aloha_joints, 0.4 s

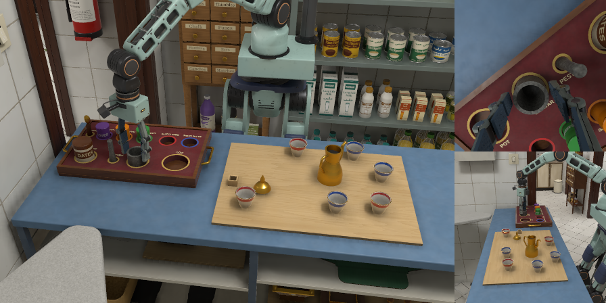R joints 31 56 -5 66 5 59 -13, 555 -357 74, 0 -1 -100, -40 -92 1, 66. Torso joints 417. Base. Camera 1681 76 904, -81 -11 -58, -14 99 0
[0.544, 0.973, -0.093, 1.146, 0.083, 1.024, -0.233, 0.48, 0.417, 0.000, 0.000, 0.000]

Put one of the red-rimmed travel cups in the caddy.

[0.453, 0.880, -0.097, 1.183, 0.078, 1.081, -0.145, 0.52, 0.417, 0.000, 0.000, 0.000]
